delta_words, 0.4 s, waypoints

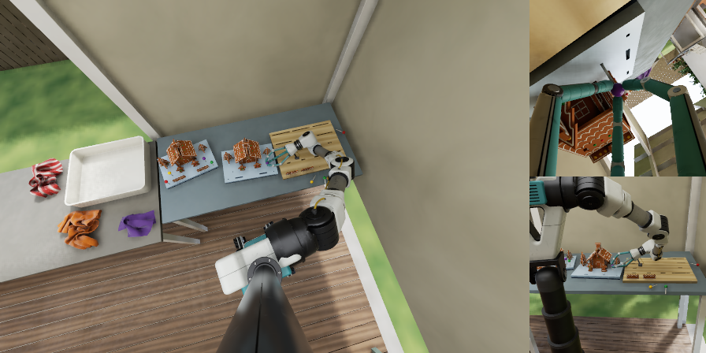R 17 1134 531, -84 43 -34, -21 -82 -53, 15, tips 0 -14 199, 12 7 199, -12 7 199. Base. Camera 1186, 0 93 36, 100 0 0

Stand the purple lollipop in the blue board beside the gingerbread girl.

R right 2 away 1 open 5t500497500i502502500m498501500 B500500500
